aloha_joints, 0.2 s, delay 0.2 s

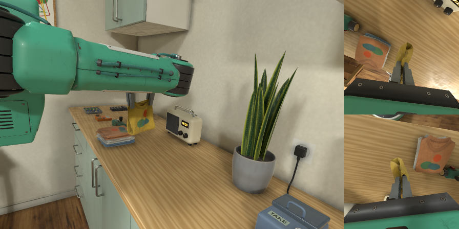R joints 85 -10 -84 83 -104 94 -106, 496 218 228, 13 4 -99, -31 95 0, 6. L joints 81 45 -75 92 91 -102 -114, 610 257 227, -14 -5 -99, 31 -95 0, 6. Torso joints 729. Camera 135 -647 436, 55 80 -25, 83 -55 8
[1.406, 0.777, -1.313, 1.610, 1.591, -1.772, -1.992, 0.06, 1.485, -0.173, -1.464, 1.453, -1.810, 1.645, -1.853, 0.05, 0.729]

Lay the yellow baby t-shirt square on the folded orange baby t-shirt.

[1.421, 0.843, -1.327, 1.610, 1.615, -1.751, -1.904, 0.04, 1.497, -0.199, -1.461, 1.400, -1.793, 1.623, -2.030, 0.04, 0.727]
